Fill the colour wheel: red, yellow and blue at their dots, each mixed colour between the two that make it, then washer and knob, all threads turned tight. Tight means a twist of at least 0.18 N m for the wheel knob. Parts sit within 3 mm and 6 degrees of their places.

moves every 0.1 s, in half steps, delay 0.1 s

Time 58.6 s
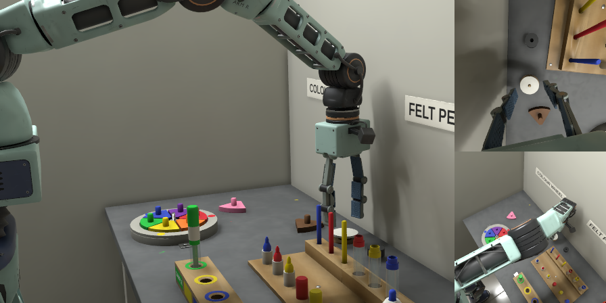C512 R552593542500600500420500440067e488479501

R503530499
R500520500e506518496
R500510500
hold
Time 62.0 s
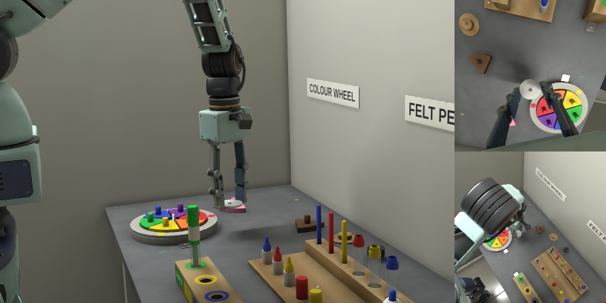C512 R493586560501600500427500432050e468447512

R404500528501494503500
R412506525499494502500
R425514521
R449520514500498500500e490504530
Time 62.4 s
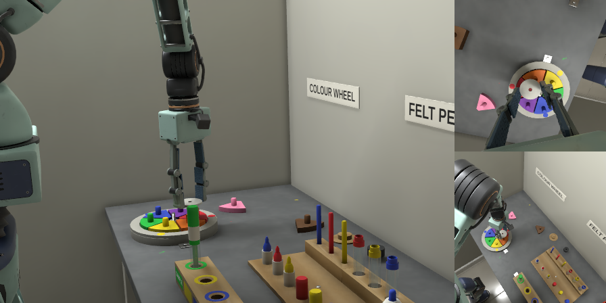C512 R472586566500600500430500428050e461442521

R476520505e501510518
R491514501e505508509
Re501504503
hold
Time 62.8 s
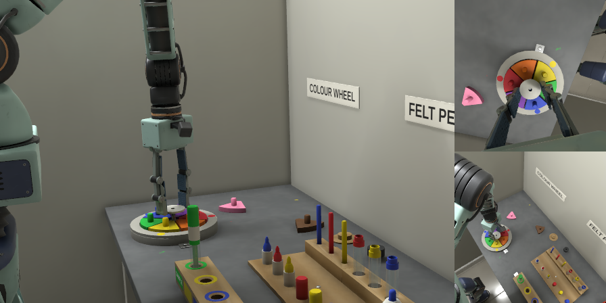C512 R465590568500600500431500428050e459443526

R502498501
R502500501
R502508501
R499516502
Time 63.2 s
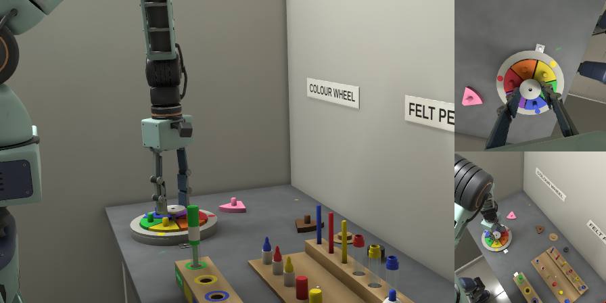C512 R465590568500600500431500428050e459443526

R499518502
R500518500
hold
hold
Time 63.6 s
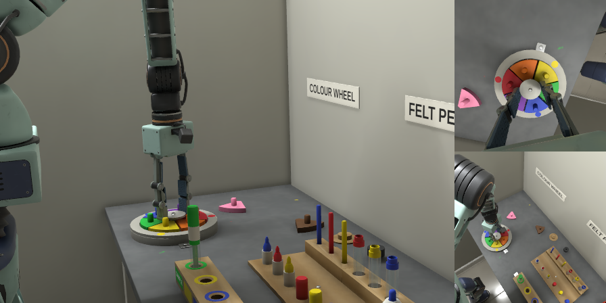C512 R465594568500600500431500428050e460446528

hold
hold
R500500500500500500510
hold
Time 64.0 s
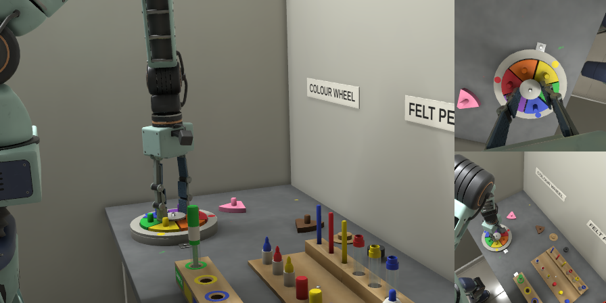C512 R465594568500600500431500428050e460446529

hold
hold
hold
hold
R502488501
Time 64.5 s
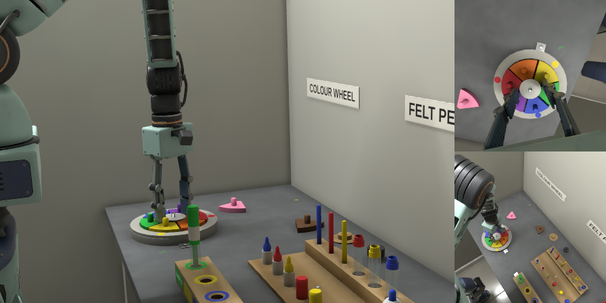C512 R465594568500600500431500428060e460446529

R503474499
R514456493
R528446483500498500497
R552446472500496500500
